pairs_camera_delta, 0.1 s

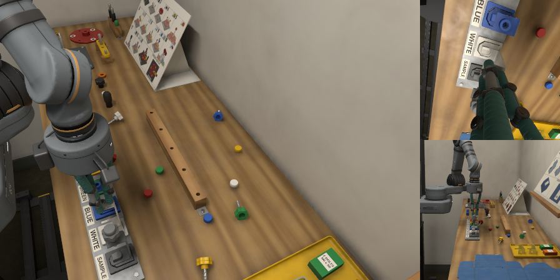R -224 126 633, -4 72 69, 5 -69 73, 15. Base. Camera 672, 4 -73 -69

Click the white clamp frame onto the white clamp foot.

position x=+0 y=+1 z=+1 grip=-15 | base forward=+0 left=+0 turn_left=+0.0
